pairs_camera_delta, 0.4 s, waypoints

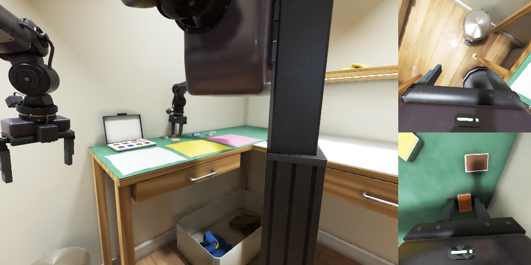R -146 10 1173, -11 98 16, -86 -18 49, 46. L -381 84 441, -16 96 24, 44 -15 89, 110. Base. Camera 1031, 0 -99 -17

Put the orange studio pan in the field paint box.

R: position x=+0 y=+0 z=+0 grip=-8 | L: position x=+0 y=+0 z=+0 | base forward=+0 left=+0 turn_left=+0.0
